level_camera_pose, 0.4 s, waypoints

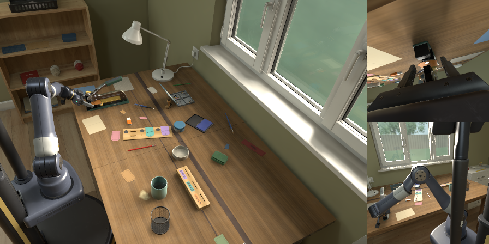R -535 1129 1430, 67 67 33, -44 0 90, 66. Base. Camera 1929, 4 66 75, 100 -5 0
R366782607567567533456500590066 B500500500

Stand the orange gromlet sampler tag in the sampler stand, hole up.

R366782608567566533456500590025
